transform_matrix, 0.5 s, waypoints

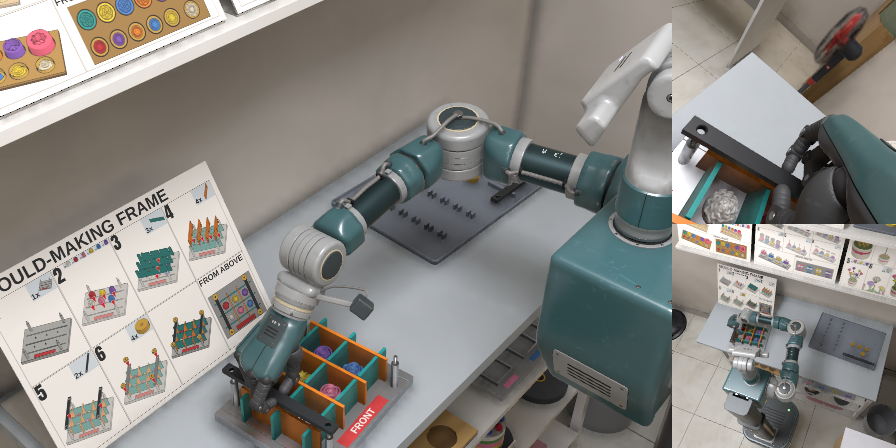R 392 316 83, 0 2 -100, -6 100 2, 4, tips 18 33 106, 19 60 108, 6 45 62, -10 43 56, -22 41 51. Base. Camera -220 868 1034, 53 -59 -61, -75 -66 -1
matrix: -0.998 -0.063 -0.004 0.392 -0.063 0.998 0.016 0.316 0.003 0.016 -1.000 0.083; gripper: 0.004; thumb: 0.018 0.033 0.106; index: 0.019 0.060 0.108; middle: 0.006 0.045 0.062; ring: -0.010 0.043 0.056; little: -0.022 0.041 0.051
base: 0.000 0.000 0.000

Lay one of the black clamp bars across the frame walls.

matrix: -0.998 -0.063 -0.004 0.392 -0.063 0.998 0.016 0.314 0.003 0.016 -1.000 0.082; gripper: 0.000; thumb: 0.018 0.040 0.103; index: 0.020 0.052 0.103; middle: 0.006 0.045 0.063; little: -0.021 0.041 0.052
